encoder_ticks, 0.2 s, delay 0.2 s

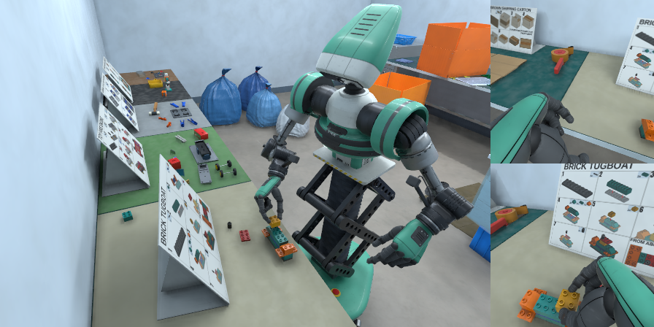R joints 33 13 -48 117 8 -75 79, 470 99 95, 9 61 -79, 99 -15 -1, 14, tips 15 26 124, 15 66 125, 7 45 63, -10 42 56, -22 41 51. L joints -17 29 53 132 70 -80 29, 372 398 154, 26 -55 -80, -91 -42 0, 33, tips 15 -14 125, 15 -80 125, 7 -44 74, -10 -40 66, -21 -40 59. Torso joints 231. Base. Camera 955 679 754, -46 -72 -51, -84 54 0
2424,2197,1500,3374,2141,1192,2947,14,15,26,124,15,66,125,7,45,63,-10,42,56,-22,41,51,1851,2376,2651,3550,2849,1134,2377,33,15,-14,125,15,-80,125,7,-44,74,-10,-40,66,-21,-40,59,231,0,0,2048

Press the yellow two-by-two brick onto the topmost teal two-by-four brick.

2449,2185,1466,3345,2131,1200,2978,0,18,57,112,21,35,112,7,44,63,-10,42,56,-21,40,52,1851,2375,2650,3549,2849,1134,2376,33,16,-14,124,15,-80,125,7,-44,74,-10,-40,66,-22,-40,58,231,0,0,2048
